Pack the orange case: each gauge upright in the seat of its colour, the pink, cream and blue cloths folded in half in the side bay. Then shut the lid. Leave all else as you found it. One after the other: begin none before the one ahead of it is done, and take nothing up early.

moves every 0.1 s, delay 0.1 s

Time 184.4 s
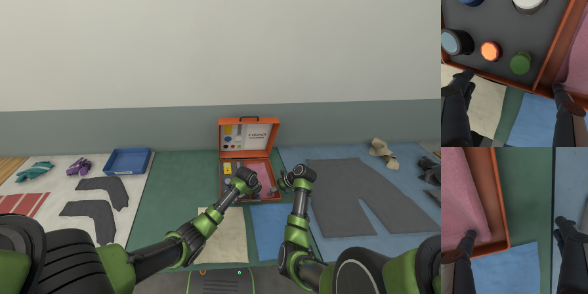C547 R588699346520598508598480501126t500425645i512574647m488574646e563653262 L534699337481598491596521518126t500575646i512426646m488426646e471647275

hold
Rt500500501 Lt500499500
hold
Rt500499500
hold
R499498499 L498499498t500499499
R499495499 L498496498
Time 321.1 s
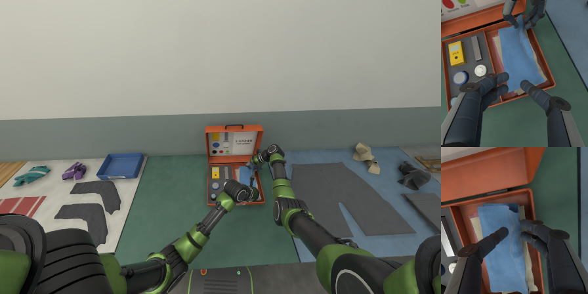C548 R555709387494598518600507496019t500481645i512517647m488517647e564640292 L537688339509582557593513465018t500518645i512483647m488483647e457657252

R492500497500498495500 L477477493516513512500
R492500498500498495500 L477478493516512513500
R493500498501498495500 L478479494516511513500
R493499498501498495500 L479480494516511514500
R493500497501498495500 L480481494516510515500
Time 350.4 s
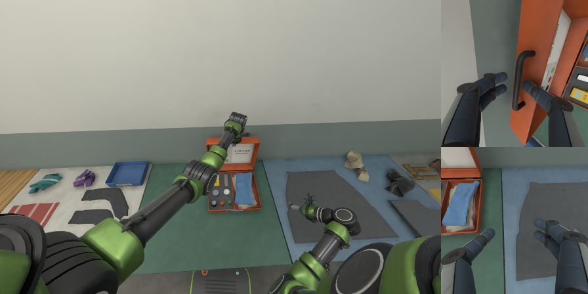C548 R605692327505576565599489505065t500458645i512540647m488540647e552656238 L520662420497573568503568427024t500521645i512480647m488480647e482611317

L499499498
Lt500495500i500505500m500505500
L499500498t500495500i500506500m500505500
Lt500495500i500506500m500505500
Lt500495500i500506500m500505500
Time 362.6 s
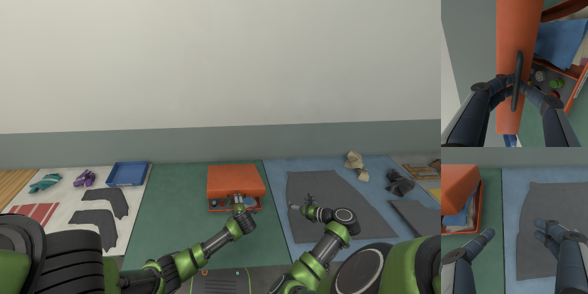C548 R605692327505576565599489505065t500458645i512540647m488540647e553656238 L524703339496541591503591459000t500509645i512497645m488497645e453656249

L500505493t500492496
L500507492500501501500
L501510491500501501500
L501512490501501501500
L501514489
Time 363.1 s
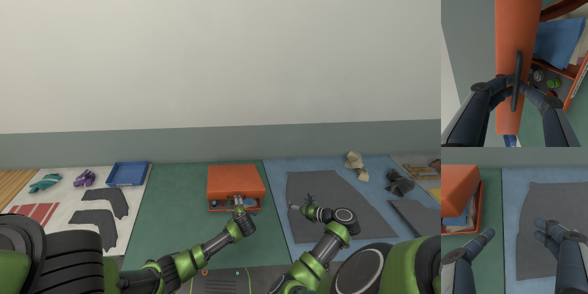C548 R605692327505576565599489505065t500458645i512540647m488540647e553656238 L524706337496540591502592460000t500508645i512497645m488497645e453656249

L500515489502500500500
L500515489
L500515489
L500515489501500500500t500493497
L500516489501500500500
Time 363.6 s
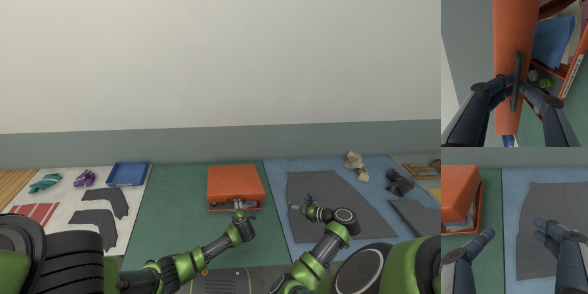C548 R605692328505576565599489505065t500458645i512540647m488540647e553656238 L524713335496538592502592462000t500508645i512497645m488497645e453656249

L500516490502500500500
L500516490
L500515490
L500516491501500500500
L500516491
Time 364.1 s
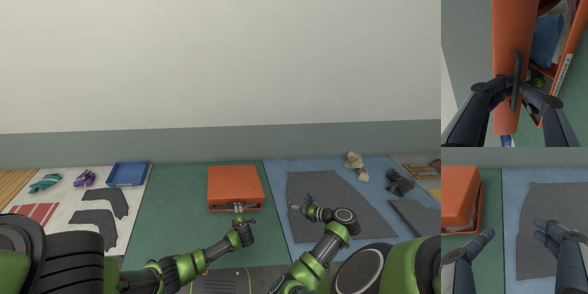C548 R605692327505576565599489505065t500458645i512540647m488540647e553656238 L524719332496536593502593464000t500508645i512497645m488497645e453656249

L500516491502500500500
L500516491
L500517491502500500500
L500517492
L500517492501500500500
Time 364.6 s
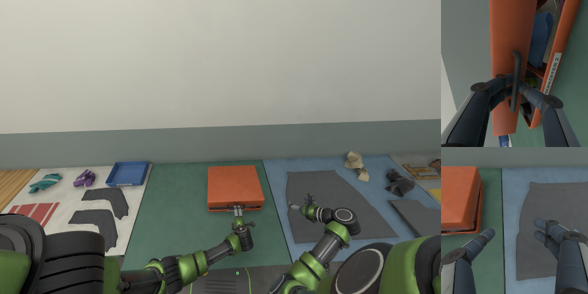C548 R605692327505576565599489505065t500458645i512540647m488540647e553656238 L524726331496534594502594466000t500508645i512497645m488496645e455656249

L500515492501500500500
L500514493
L500512493501500500500
L500510494
L500507494
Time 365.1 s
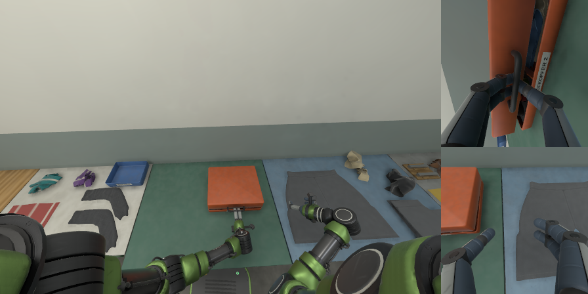C548 R605692327505576565599489505065t500458645i512540647m488540647e553656238 L525731330495532595502595468000t500508645i512497646m488496645e458656250

L500505495
L500503495
hold
hold
hold
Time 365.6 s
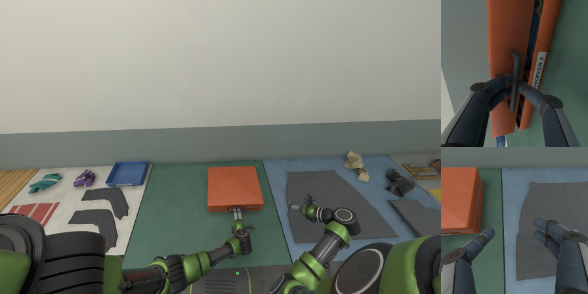C548 R605692328505576565599489505065t500458645i512540647m488540647e553656238 L525733329496532595502595468000t500508645i512496646m488496645e459655251

hold
L499500496500500501500i500505497
L499501496
L499503496
L499503495
L499504495
L499504495501500500500
L499504496
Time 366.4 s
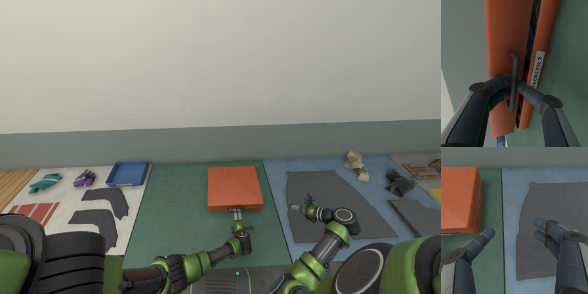C548 R605692328505576565599489505065t500458645i512540647m488540647e553656238 L525734329495532595501595468000t500506644i512495646m488495645e459655251

L499505496t500495498i500508497m500506498
L499505496
L499505496
L499505496t500497499
L498506496i500509496m500507497
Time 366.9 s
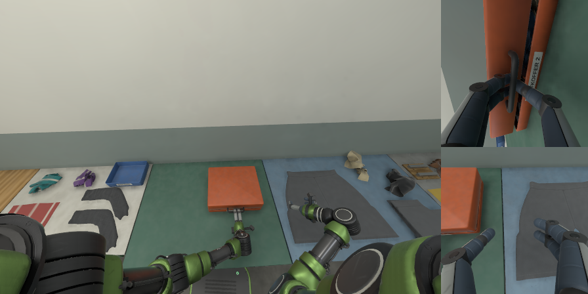C548 R605692328505576565599489505065t500458645i512540647m488540647e553656238 L525735329496531595502595469000t500505644i512494646m488494646e460655252

L498506496
L498506496
L498506496t500498499
L498506496
L498506496
